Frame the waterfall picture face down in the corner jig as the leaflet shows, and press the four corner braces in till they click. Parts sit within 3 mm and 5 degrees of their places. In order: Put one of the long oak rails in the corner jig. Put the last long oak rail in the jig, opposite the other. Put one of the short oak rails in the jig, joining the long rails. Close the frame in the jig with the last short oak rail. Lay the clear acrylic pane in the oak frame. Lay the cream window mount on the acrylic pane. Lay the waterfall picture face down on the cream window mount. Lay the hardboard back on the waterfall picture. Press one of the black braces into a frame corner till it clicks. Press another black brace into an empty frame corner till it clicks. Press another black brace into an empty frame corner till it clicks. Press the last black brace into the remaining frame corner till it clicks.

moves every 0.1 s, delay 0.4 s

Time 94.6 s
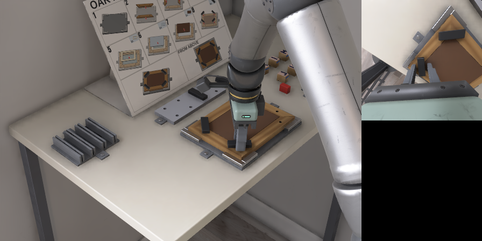C537 R533697490500600500498501600029e539575425

R497483507500503500500
R492484521500508500500
R486491536500514501500
R483497544500518501500
R483500546501519501500
R482502547501519501500
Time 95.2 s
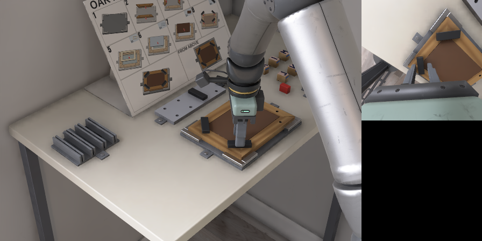C537 R533693491500600499500501600029e539575424

R481502547501519501500
R481502547501519501500e489540527
R482501547501519501500e492544528
R482501546501518501500
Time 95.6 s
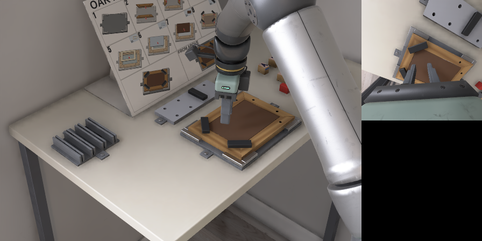C537 R527690506499600500521501598029e534584433

R484501543501516501500
R488501533501513501500
R492501522501509501500
R496500511
